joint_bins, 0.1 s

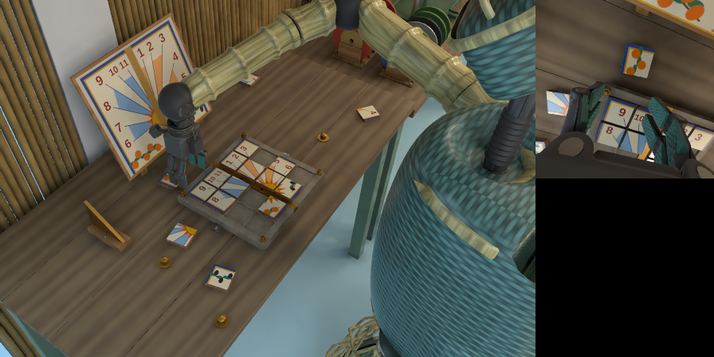R joints 99 12 75 94 -82 -77 66, 700 157 84, 0 0 -100, 24 -97 0, 71. Torso joints 651. Base. Camera -109 682 1095, 47 -48 -74, -71 -71 0

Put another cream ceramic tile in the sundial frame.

124 124 127 117 127 129 116 161 129 128 128 128
